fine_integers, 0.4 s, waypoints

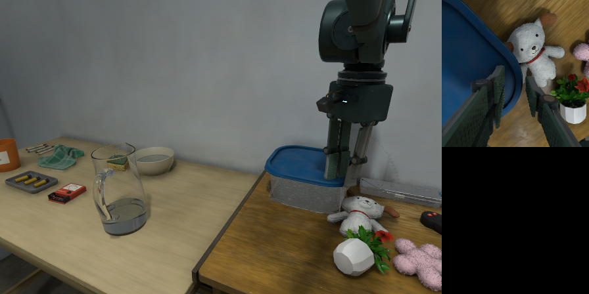R 938 -187 1023, 0 0 -100, -71 -70 0, 34. Camera 326 -159 1297, 84 41 -36, 43 -90 -1
93791,-18667,102263,28952,-12164,-2,3396

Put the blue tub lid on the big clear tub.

94273,-18280,103764,28944,-12167,-4,3401
